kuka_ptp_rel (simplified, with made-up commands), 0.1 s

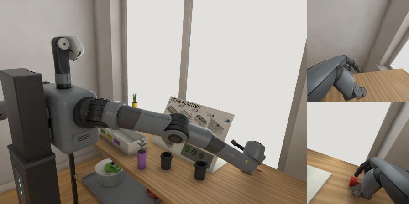R joints 60 73 -116 37 28 39 111, 652 -612 24, 23 31 -92, 96 -20 17, 17, tips 17 23 124, 25 69 125, 6 44 75, -13 40 66. L joints -53 50 27 135 10 -52 128, 391 548 106, 74 -9 -67, -8 -100 5, 29, tips 17 -15 123, 26 -77 125, 6 -44 75, -13 -40 67. Torso joints 575. Camera -349 -885 616, 71 65 -29, 68 -73 3

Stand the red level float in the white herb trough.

R: PTP_REL {A1 -0.43, A2 -0.88, A3 -0.04, A4 -1.03, A5 0.37, A6 0.19, A7 0.03}
R: GRIP(9.6)
R: SET_thumb({thumb_x 0.0, thumb_y 1.2, thumb_z 0.0})
R: SET_index({index_x -0.1, index_y -1.5, index_z 0.0})
L: PTP_REL {A1 0.18, A2 0.15, A3 -0.14, A4 -0.03, A5 -0.06, A6 -0.20, A7 0.08}
L: GRIP(29.1)
